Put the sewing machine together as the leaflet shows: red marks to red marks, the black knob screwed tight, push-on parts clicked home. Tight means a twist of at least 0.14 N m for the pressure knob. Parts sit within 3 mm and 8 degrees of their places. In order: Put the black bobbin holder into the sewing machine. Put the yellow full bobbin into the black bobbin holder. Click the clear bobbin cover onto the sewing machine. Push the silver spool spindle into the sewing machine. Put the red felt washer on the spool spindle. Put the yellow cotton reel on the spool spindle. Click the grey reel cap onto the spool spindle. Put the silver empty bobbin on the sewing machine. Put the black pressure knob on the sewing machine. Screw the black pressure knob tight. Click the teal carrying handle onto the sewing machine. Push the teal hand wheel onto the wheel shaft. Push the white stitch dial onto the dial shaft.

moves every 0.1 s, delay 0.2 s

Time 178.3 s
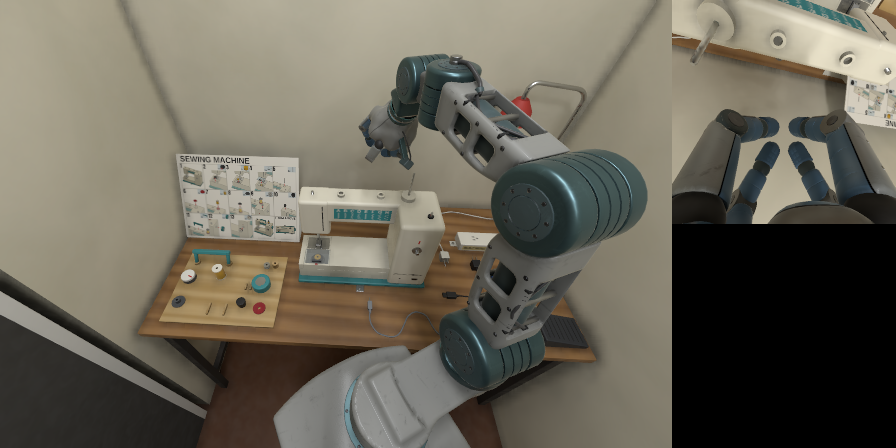C547 R524599409485581557419457540022t500479657i521500657m500521657r479500657e557549303 E474547

R452537524501503497500
R460532521503504495500
R471524516505504495500
R485513509
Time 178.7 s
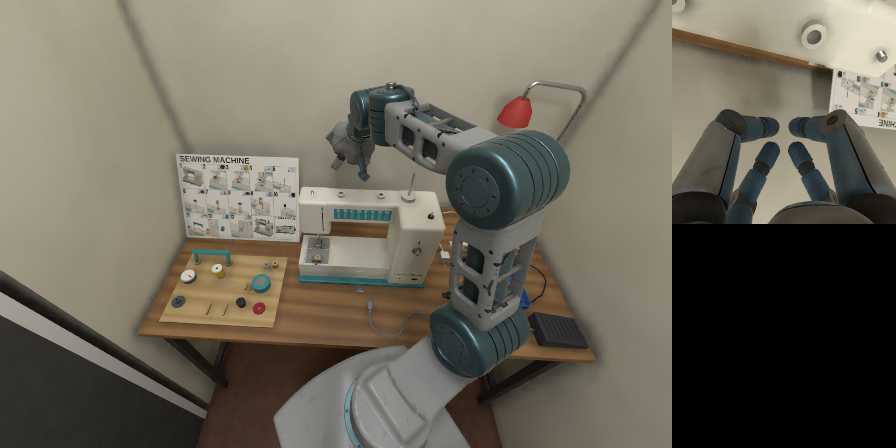C548 R503613419485579560419455538022t500479657i521500657m500521657r479500657e548551315 E474547

hold
hold
R500501499500501500500
hold
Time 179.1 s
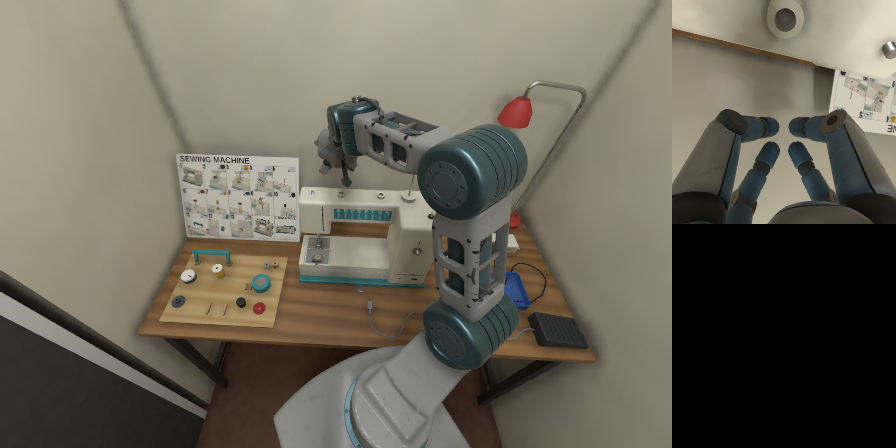C548 R498618423489577563419456539022t500479657i521500657m500521657r479500657e540553321 E474547

hold
B500500501
B502500507
B504500516
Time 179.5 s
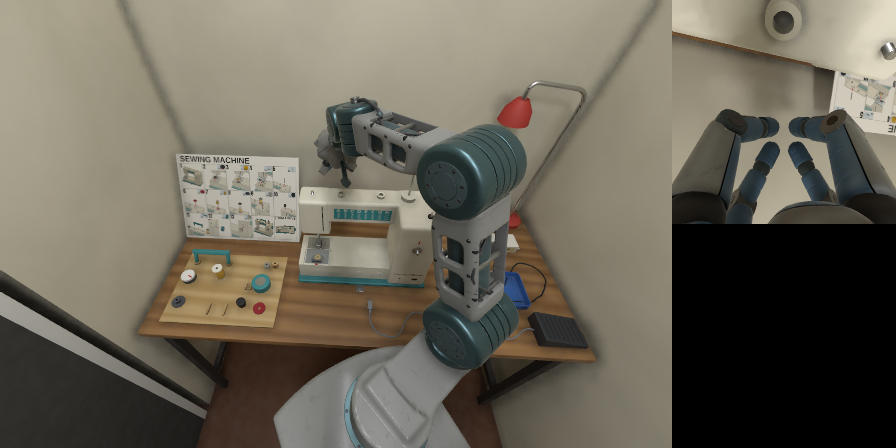C548 R498618423489577563419456540022t500479657i521500657m500521657r479500657e540553321 E474547

B505500518
hold
hold
hold
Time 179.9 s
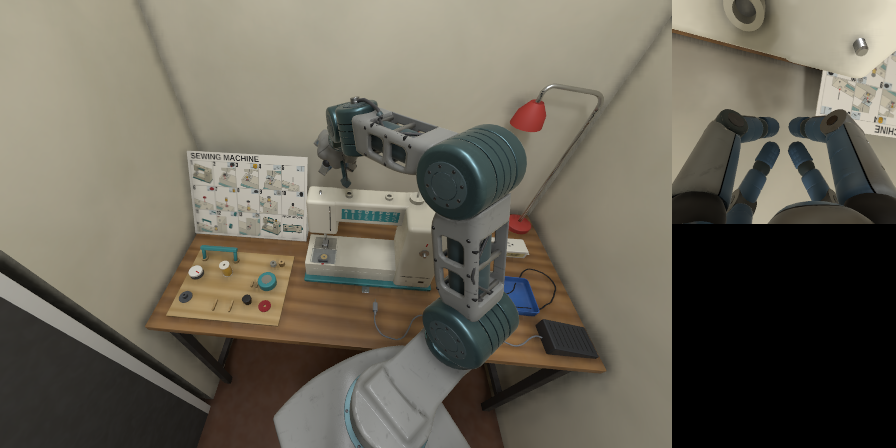C548 R498618423490577563419456540022t500479657i521500657m500521657r479500657e541553321 E474547

hold
hold
hold
R496493487498497503500t500492500i508500500m500508500r492500500
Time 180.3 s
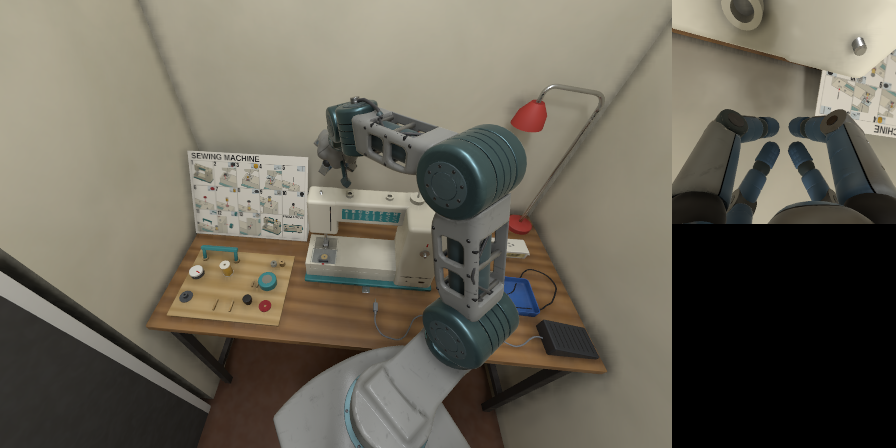C548 R498618423490577563419456540022t500479657i521500657m500521657r479500657e540553321 E474547

R490488473495494506500t500489500i511500500m500511500r489500500
R484489459493487509500
R479497450491480509500
R475503445493475507500
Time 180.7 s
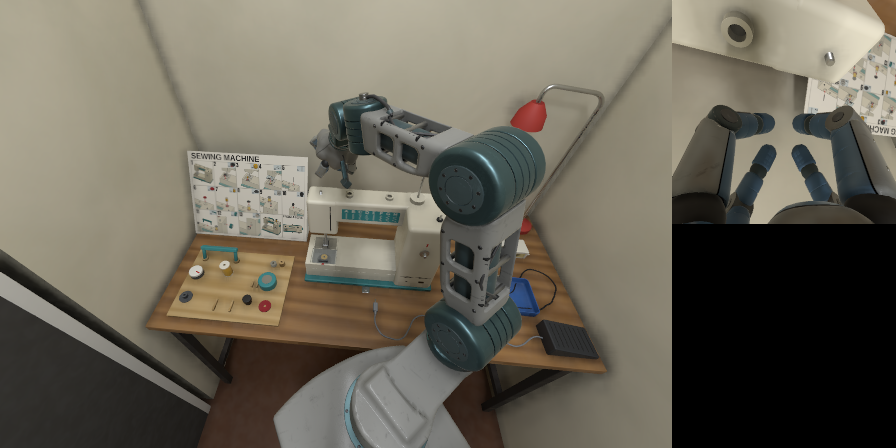C547 R495615415481578559419453536039t500471657i528500657m500528657r472500657e543552318 E474547

R472508444496473504500
R469514446499473499500
R467519449502474496500
R466524451504475493500
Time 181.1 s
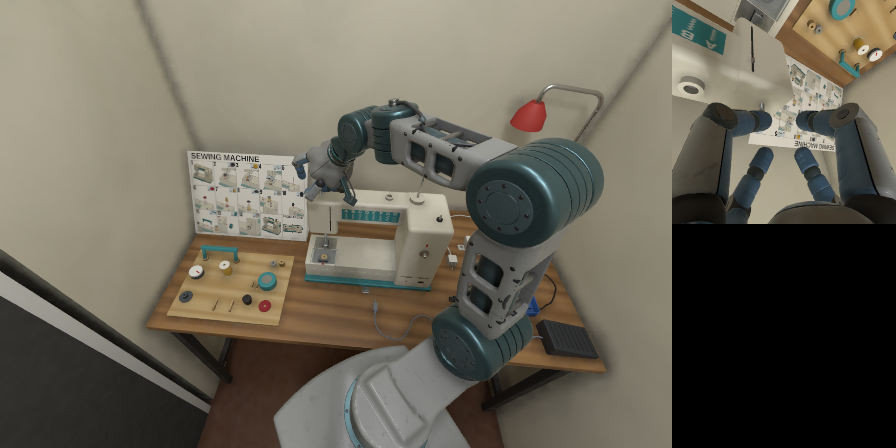C547 R482618390456580541414450507044t500468657i532500657m500531657r469500657e551549306 E474547

R466528454504476491500
R466533458503476488500
R466538462502477485500
R467542467500479482500
